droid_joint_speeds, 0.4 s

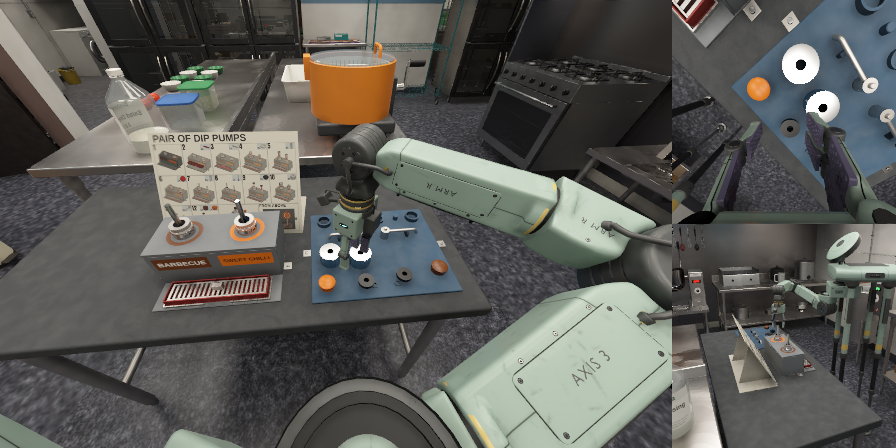R joints 52 106 -73 127 -67 94 4, 571 93 919, 0 0 -100, 96 -28 0, 55. Torso joints 602. Base. Camera 235 25 1336, 69 22 -69, 30 -95 0

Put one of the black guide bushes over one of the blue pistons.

[0.24, -0.15, -0.25, 0.17, -0.28, -0.14, 0.06, 0.54, 0.000, 0.000, 0.000, 0.000]
